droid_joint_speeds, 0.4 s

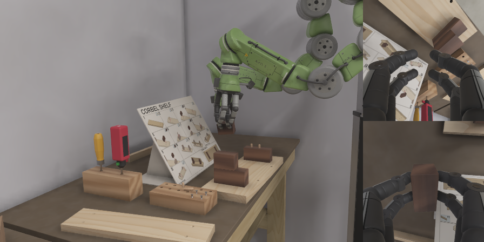R joints 4 -12 40 82 101 161 31, 416 -251 138, -16 -11 -98, 32 93 -16, 30, tips 18 -21 143, 18 25 144, -18 25 144, -18 -21 143. L joints -20 -21 57 86 111 152 59, 441 88 222, 14 4 -99, -26 97 0, 18, tips 19 17 146, 18 -17 147, -18 -17 147, -18 16 147. Torso joints 831. Base. Camera 481 1224 420, 9 -98 -17, -100 -9 -4

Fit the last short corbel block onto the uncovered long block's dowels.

[-0.58, -0.52, 0.18, 0.57, -0.06, 0.16, 0.53, 0.88, 0.000, 0.000, 0.000, 0.000, 0.000, 0.000, 0.000, 0.000, 0.000, 0.000, 0.000, 0.000, 0.00, 0.00, 0.00, 0.00, 0.00, 0.00, 0.00, 0.86, 0.000, 0.000, 0.000, 0.000, 0.000, 0.000, 0.000, 0.000, 0.000, 0.000, 0.000, 0.000, 0.000, 0.000, 0.000, 0.000]
